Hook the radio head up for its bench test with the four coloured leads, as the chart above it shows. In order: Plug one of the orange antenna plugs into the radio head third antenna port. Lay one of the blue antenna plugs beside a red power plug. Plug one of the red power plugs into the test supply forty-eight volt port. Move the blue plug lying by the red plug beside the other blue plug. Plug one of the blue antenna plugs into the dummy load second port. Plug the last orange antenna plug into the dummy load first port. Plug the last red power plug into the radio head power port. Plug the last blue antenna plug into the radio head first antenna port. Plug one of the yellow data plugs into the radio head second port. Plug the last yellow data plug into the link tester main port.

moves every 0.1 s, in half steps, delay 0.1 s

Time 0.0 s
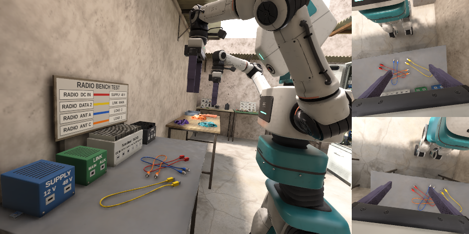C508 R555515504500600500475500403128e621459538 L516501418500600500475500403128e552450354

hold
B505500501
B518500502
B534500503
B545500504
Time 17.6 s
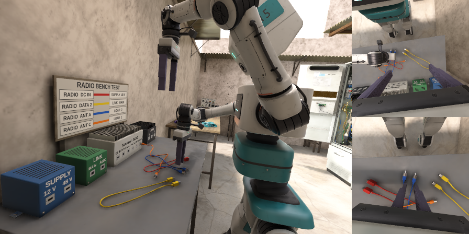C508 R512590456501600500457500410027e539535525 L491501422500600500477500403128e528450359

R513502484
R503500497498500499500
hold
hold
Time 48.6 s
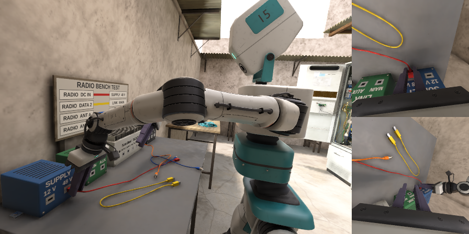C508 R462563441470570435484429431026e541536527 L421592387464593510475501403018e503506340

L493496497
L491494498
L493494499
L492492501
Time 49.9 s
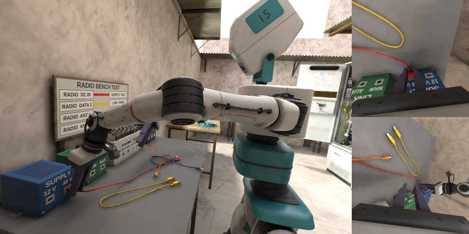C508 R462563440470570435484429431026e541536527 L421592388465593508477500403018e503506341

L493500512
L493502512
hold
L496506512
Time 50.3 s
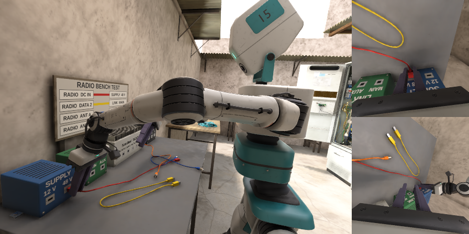C508 R463563440470570435484429431026e541536527 L421592388464593508477500403018e503506341

L494508511
L495508509
L495508506
L495510506
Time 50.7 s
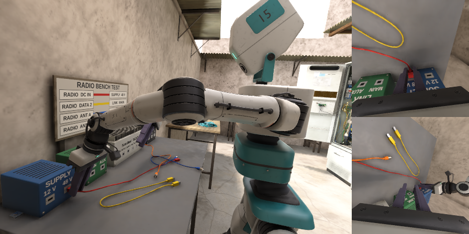C508 R463563441470570435484429431026e541536527 L421592388463593509477500403018e503506340

L495510503
L496510502
L496510499
L494510498
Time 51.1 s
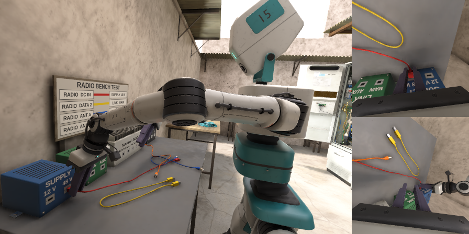C508 R463563441470570435484429431026e541536527 L421592388463592510476501403018e503506339

L494510495
L495508493
L493506492
L493506489
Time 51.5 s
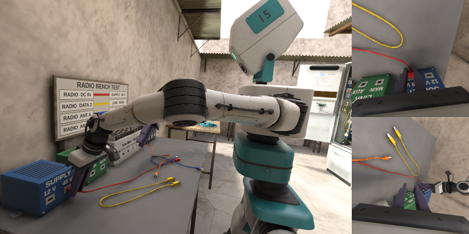C508 R462563441470570435484429431026e541536527 L421592387463592510475501403018e504507339

L493504489
L493502489
L492500488
L492498488
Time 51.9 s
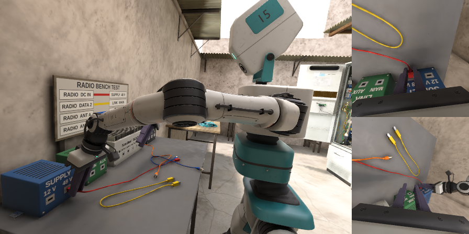C508 R462563441470570435484429431026e541536527 L421592387464593511475502403018e504507339

L490494487
L490494490
L489492491
hold
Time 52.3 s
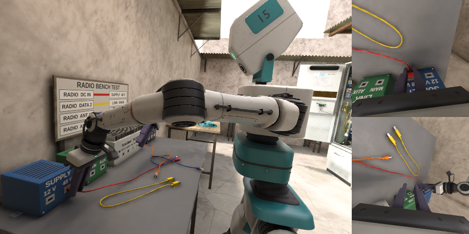C508 R462563441470570435484429431026e541536527 L421592387465593511474502403018e503507339

L489494491502496504500
L488494496505496504500
L487494497505496504500
L487494500
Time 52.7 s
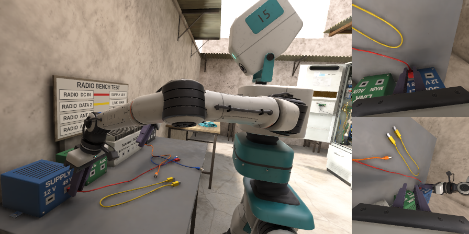C508 R462563441470570435484429431026e541536527 L421592387465593512475503403018e503507339

L487492500
L489490501
L489488501
L489486504
L489486507
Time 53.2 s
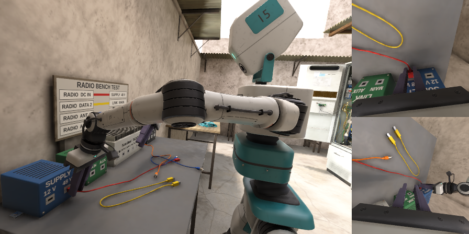C508 R462563441470570435484429431026e541536527 L421592387466593511475503403018e503507339

L490484510
L491484511
L491482514
L490484515
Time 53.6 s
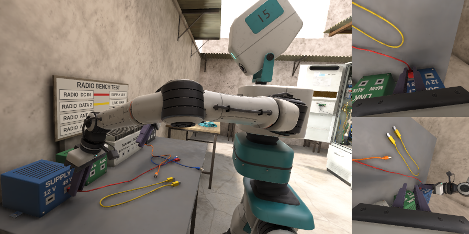C508 R462563440470570435484429431026e541536527 L421592388466593511477503403018e503507340

L491484518
L492484519
L492484522
L494486523
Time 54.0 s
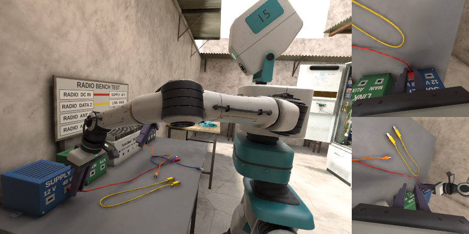C508 R462563440470570435484429431026e540536527 L421592388466594510478502402018e503507340

L493488525
L493490525
L492490522502506507500
L492490516498506506500
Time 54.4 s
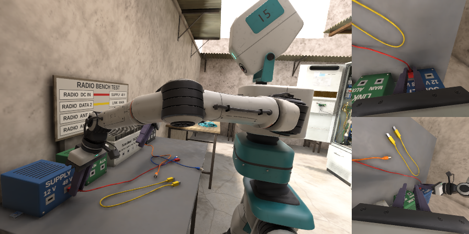C508 R462563440470570435484429431026e541536527 L421592388465593508479501402018e503507341

L491490514496506505500
L490490510497506507500
L489490507497504507500
L489490504498504506500
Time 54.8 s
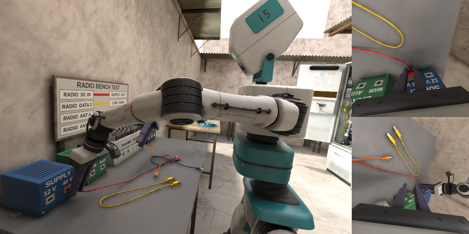C508 R462563441470570435484429431026e541536527 L421592388464593505477496403018e502506342

L490490502
hold
L489490504505502504500
L489492504
hold
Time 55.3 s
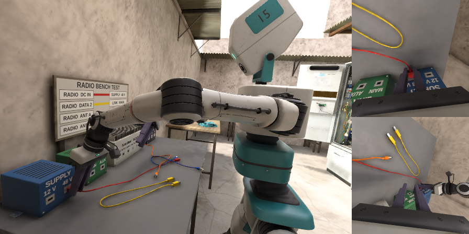C508 R462563441470570435484429431026e541536527 L421592387465593506476497403018e503506341

L490494502
L490496502
L489496501
L490498500
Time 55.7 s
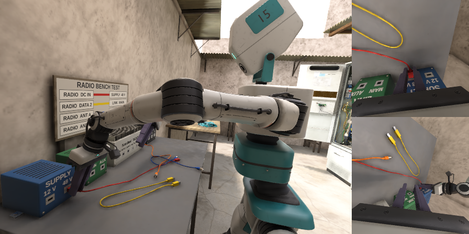C508 R462563441470570435484429431026e541536527 L421592387464593506476497403018e503506341

L488500498
L490502497
L489502494
L489504491
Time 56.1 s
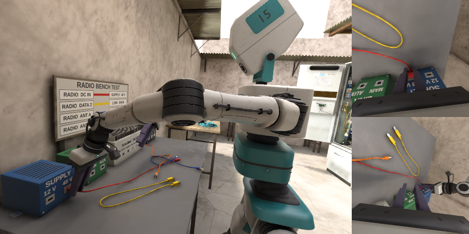C508 R463563441470570435484429431026e541536527 L421592387463593507475498403018e503507340

L490504490
L489506488
L489506486
L488506483
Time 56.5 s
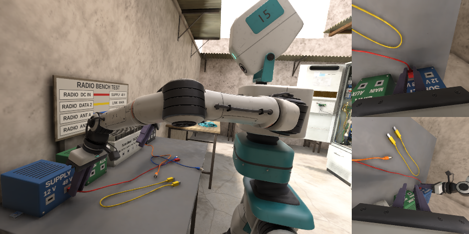C508 R463563441470570435484429431026e541536527 L421592387463593508474498403018e503507340

L488506480
L489506478499494502500
L490504481500494500500
L490504487503494500500
